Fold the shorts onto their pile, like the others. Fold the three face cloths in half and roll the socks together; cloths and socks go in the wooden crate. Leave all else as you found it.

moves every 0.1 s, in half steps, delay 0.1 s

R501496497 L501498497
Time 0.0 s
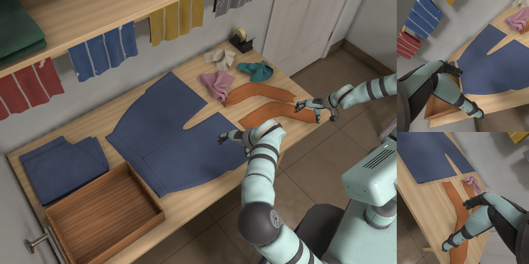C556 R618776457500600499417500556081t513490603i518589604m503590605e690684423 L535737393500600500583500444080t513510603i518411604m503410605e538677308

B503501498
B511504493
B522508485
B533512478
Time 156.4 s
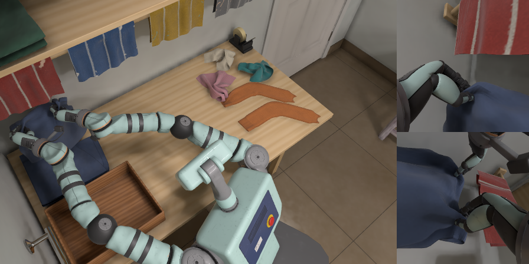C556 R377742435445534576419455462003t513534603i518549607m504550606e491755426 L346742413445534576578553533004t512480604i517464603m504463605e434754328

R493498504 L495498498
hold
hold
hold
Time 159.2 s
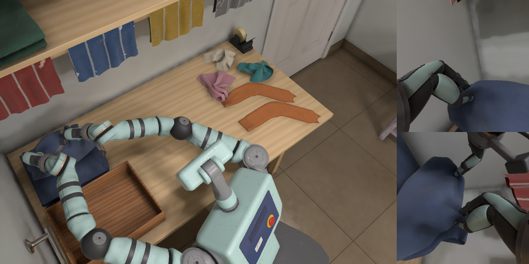C556 R383767423459574553409467475003t513534603i518549607m504549605e490762429 L353767400459574553591538517004t512480604i517465603m504463605e432752317

hold
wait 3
L503494501
hold
hold
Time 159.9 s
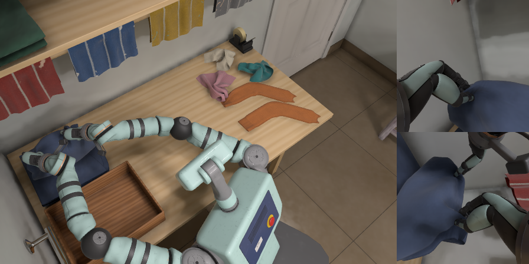C556 R383767423459574553409468475003t513534603i518549607m504549605e490762429 L353767400459574553591538517004t512480604i517465603m504463605e432752317

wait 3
L504496500e504492512
Re496502493 Le511478517
Le518470518
R507498501 Le519470524
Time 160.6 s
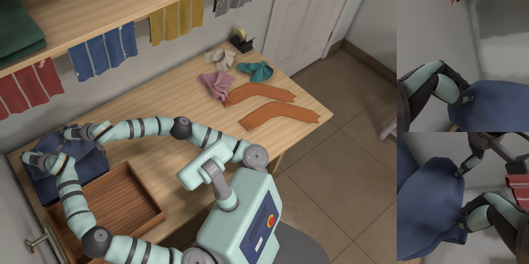C556 R383767423459574554409468475003t513534603i518549607m504549605e490761429 L353767401459574554591538517004t512480604i517465603m504463605e433749318

Re500496496 Le521470527
Le518474531
Le521476532
Le519482533
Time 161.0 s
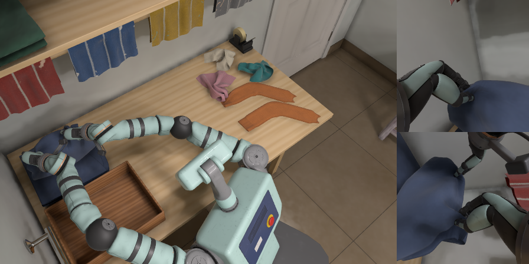C556 R383767423459574554409467475003t513534603i518549607m504549605e490761429 L353767401459574554591538516004t512480604i517465603m504463605e438741321

hold
hold
hold
hold
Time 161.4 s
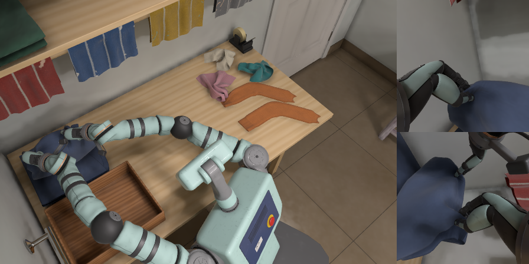C556 R383767424459574553409468475003t513534603i518549607m504549605e490761429 L353767401459574554591538517004t512480604i517465603m504463605e441737324

hold
R509504495496500497500 L510506493496500497500
R512512489493500495500 L513514486493500495500
R517518485492500493500 L515518485492500493500e489514492
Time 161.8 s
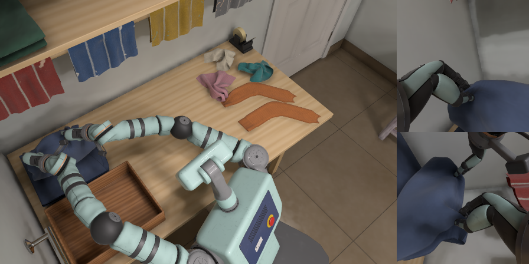C556 R384768423460576552408468476003t513534603i518549607m504549605e490761430 L353768400460576552592537516004t512480604i517465603m504463605e441737324

R519522484491498491500 L517522485491500491500e484520486
R517524485488500490500 L518526482489500492500e483520484
R518524482488500490500 L518524479486500491500e485518485
R522528477486500490500 L522528477486500490500e485520485
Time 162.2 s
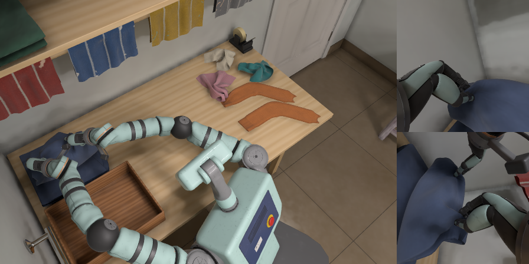C556 R387774419465582546406473478003t513534603i518549607m504549605e490763431 L356774396465582546594533513004t512480604i517465603m504463605e439738319

R523530479486500490500 L522530477487500489500e484522486
R520532478487500489500 L522532477486500490500e486520487
R522532477486500490500 L521532475486500490500t505463484
R522530477485500488500 L521530475486500490500
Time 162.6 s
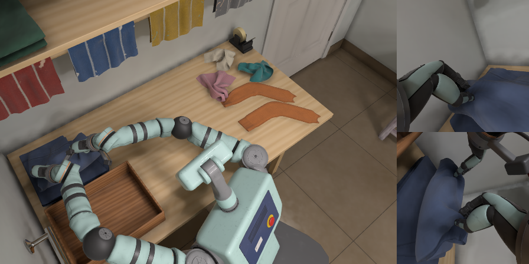C556 R391782413472589537404478481003t513534603i518549607m504549605e490766433 L361782390472589537596526510004t512480604i517465603m504463604e437741314

R522530477485500488500 L522530477485500488500
R520530478485500488500 L520528478485500488500
R519526481486500490500 L518526479486500490500
R519524481486500490500 L518524482487500489500
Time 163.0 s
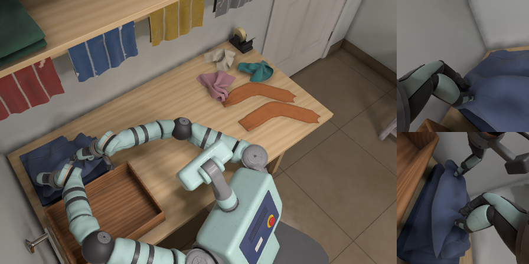C556 R395790408480594526403484483003t513534603i518549606m504549605e490769434 L365790385480594526598519507004t512481604i517465603m504463605e436741311

R519522484488498490500 L519522484488500490500
R515518485489498492500 L517518485489500492500
R514514488492500493500 L513514486492500493500
R511508492495500496500 L508506494494500497500
